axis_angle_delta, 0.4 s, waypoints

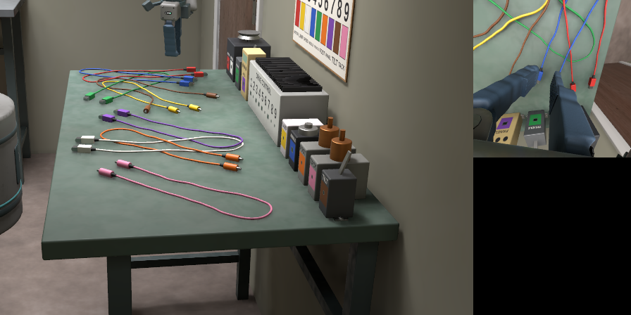R 656 275 96, 6 9 -99, 56 82 11, 24. Base. Camera -16 -1526 520, 41 84 -36, 90 -43 4

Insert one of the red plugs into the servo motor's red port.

position: 2.1 3.1 0.3; rotation: 0.12 -0.06 0.99 8.5
